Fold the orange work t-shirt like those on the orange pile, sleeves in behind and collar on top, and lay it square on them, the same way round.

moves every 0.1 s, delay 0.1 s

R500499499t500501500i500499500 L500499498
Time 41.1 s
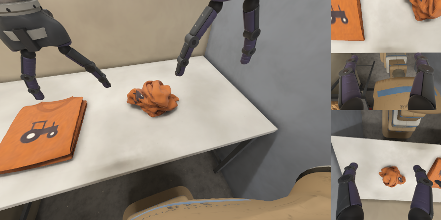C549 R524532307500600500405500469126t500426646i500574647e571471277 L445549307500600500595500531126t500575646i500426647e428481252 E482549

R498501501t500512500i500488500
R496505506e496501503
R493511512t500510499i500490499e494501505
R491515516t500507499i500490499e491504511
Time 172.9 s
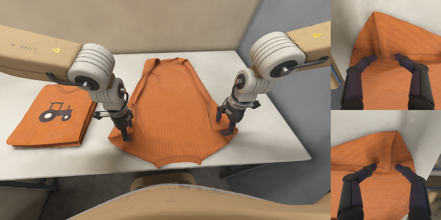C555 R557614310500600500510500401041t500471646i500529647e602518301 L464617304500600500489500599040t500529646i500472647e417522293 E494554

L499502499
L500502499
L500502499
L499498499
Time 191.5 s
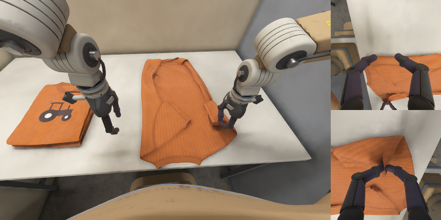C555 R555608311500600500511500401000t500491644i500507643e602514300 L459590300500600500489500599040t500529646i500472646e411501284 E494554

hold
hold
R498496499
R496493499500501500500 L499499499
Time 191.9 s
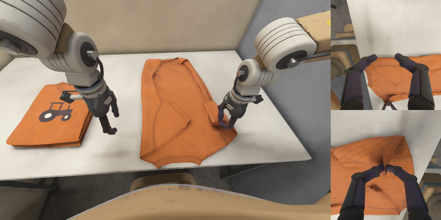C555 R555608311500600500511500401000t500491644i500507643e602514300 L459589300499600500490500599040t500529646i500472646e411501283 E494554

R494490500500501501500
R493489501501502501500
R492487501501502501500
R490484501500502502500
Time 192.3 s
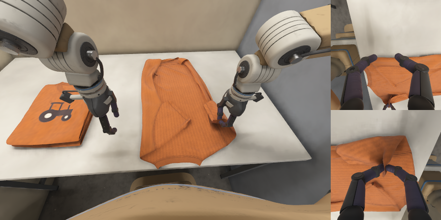C555 R553605311499600500509500400000t500491644i500507643e601513300 L459590300499600500490500599040t500529646i500472646e411501283 E494554

R489484502500502502500
R489483502500503502500
R489483502500503502500
R489484502500503502500
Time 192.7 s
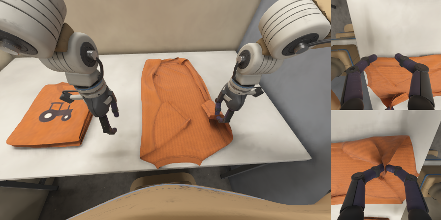C555 R549599312496600501506501400000t500491644i500507643e600509299 L459590300499600500490500599040t500529646i500472646e411501283 E494554

R488486501500502502500
R487488501501503502500
R485490501501503502500e492494501
R485493501500504503500e491495501
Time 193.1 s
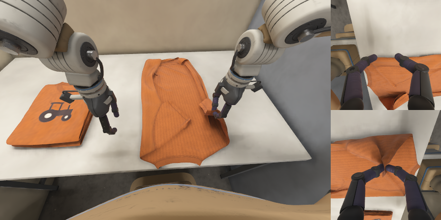C555 R544593313493600501502501400000t500491644i500507643e598507298 L459590300499600500490500599040t500529646i500472646e411501283 E494554

R484496501500504503500e492499503
R483497500501504503500
R482498500501504503500
R482498500501505504500
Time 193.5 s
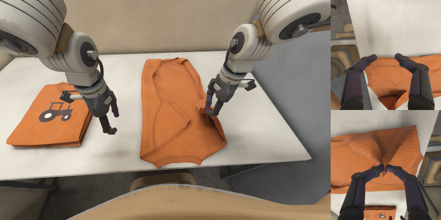C555 R537591314490599502496502400000t500491644i500507643e594505299 L459590300499600500490500599040t500529646i500472646e411501283 E494554

R482499500500505504500
R483500500500504504500 L500499499
R483501500501504503500
R483501500501504503500
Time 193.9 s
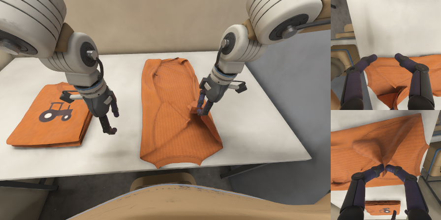C555 R530591315485599503490502401000t500491644i500507643e591507301 L459589300500600500490500599040t500529646i500472646e411501283 E494554

R483503499501504503500
R484505499501504503500
R484507499501504503500
R484507499500504503500
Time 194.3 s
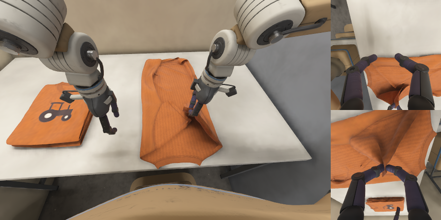C555 R522593315481598506483502401000t500491644i500507643e587508303 L459590300500600500490500599040t500529646i500472646e411501283 E494554

R484507498500504503500
R484508498501504503500
R484509498501503503500
R485509499501503503500
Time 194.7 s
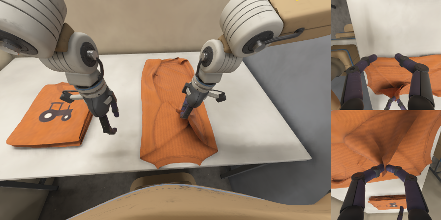C555 R515597315477597507477502403000t500491644i500507643e582512306 L459590300500600500490500599040t500529646i500472646e411501283 E494554

R485509499501504503500e489507504
R486509498500504503500e490508504
R487510498500503503500e490510504
R488511498501502503500
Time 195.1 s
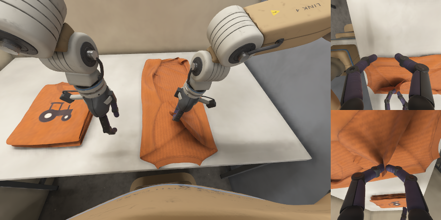C555 R509601315474596509472501404000t500491644i500507643e578515307 L459590300500600500490500599040t500529646i500472646e411501283 E494554

R489512498501503502500
R490512498500503502500
R490512498500502502500
R491511498501502502500
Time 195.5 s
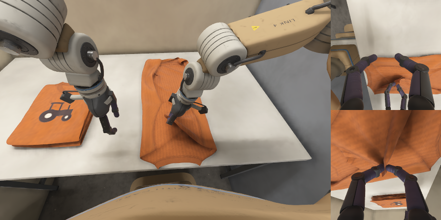C555 R504607315471595510469500405000t500491644i500507643e574520309 L459590300500600500490500599040t500529646i500472646e411501283 E494554

R492509498
R493508498500502501500
R494506498500502501500
R496504499
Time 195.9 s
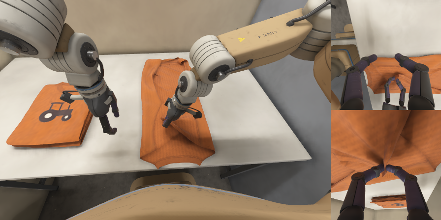C555 R501611314470595511467500406000t500491644i500507643e571524310 L459590300500600500490500599040t500529646i500472646e411501283 E494554

R498502499
hold
hold
hold
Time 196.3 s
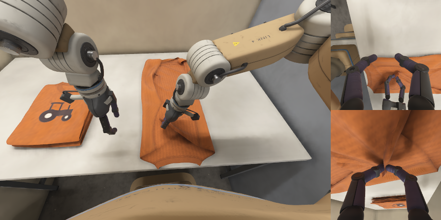C555 R499613314469594511465500406000t500491644i500507643e570525310 L459590300500600500490500599040t500529646i500472646e411501283 E494554

hold
hold
hold
R501499499
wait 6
R499499499
R498499499
R497500499
R496501499
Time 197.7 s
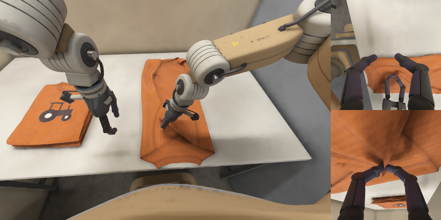C555 R499613314469594512465500406000t500491644i500507643e569525310 L459590300500600500490500599040t500529646i500472646e411501283 E494554

R495501499
R495501499
R496501500
R496501500
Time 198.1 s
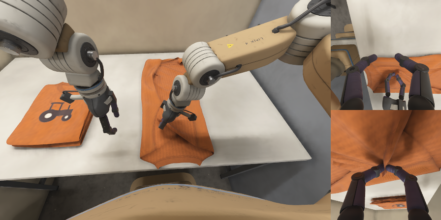C555 R497614314469594511465500406000t500491644i500507643e567526310 L459590300500600500490500599040t500529646i500472646e411501283 E494554

R497501499
R498500498
R499500499
hold
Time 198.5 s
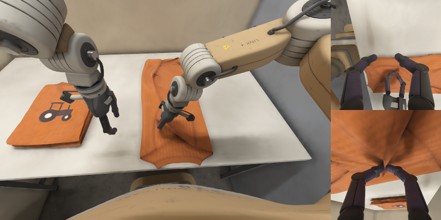C555 R495615314469594511465500406000t500491644i500507643e566527310 L459590300500600500490500599040t500529646i500472646e411501283 E494554

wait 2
Rt500525484i500465475
Rt500510494i500484491
Rt500490501i500509501
Rt500483502i500519503
Rt500482503i500523504
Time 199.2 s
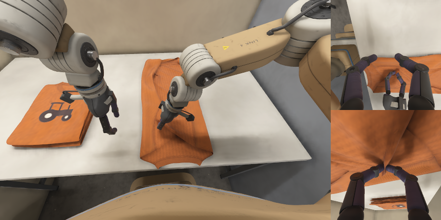C555 R495615314469594511465500406005t500487644i500508643e566527310 L459590300500600500490500599040t500529646i500472646e411501283 E494554

Rt500489502i500515503
Rt500497500i500505501
Rt500501500
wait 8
R502494498t500498500i500502500
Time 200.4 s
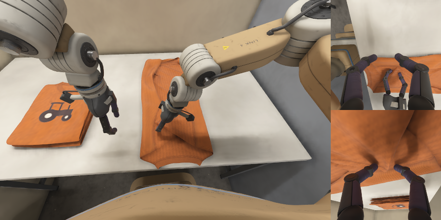C555 R495615314469594511465500406036t500474646i500526647e566527310 L459590300500600500490500599040t500529646i500472646e411501283 E494554

R503489498
R505485497
R508482496
R512479496500499499500
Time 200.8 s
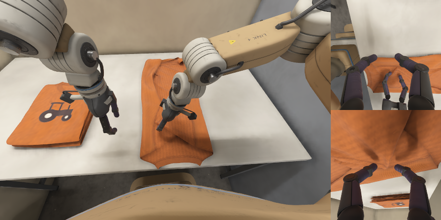C555 R497611314469594512465500406039t500472646i500528647e567525310 L459590300500600500490500599040t500529646i500472646e411501283 E494554

R516479497500497498500e514482496
R521480496499496497500e517482495
R526483496499495496500e520486495
R530486497499493495500e521488494
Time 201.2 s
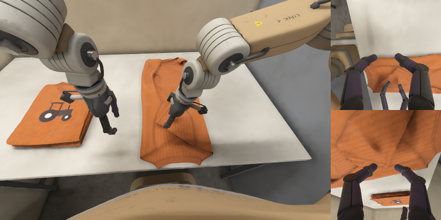C555 R505603313471595510469501405040t500472646i500528647e573517308 L459590300500600500490500599040t500529646i500472646e411501283 E494554

R533488497499492494500e521487493
R535490497499491494500
R535490497499491493500
R536490497499491493500
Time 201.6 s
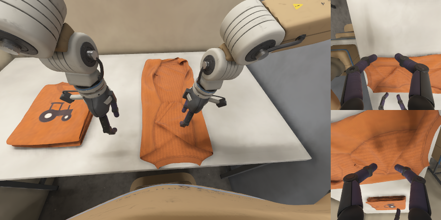C555 R519598312478597506481502402040t500472646i500528647e583512306 L459590300500600500490500599040t500529646i500472646e411501283 E494554

R536490497499491493500
R537490496499491493500
R535490496499492493500
R534491497499492493500
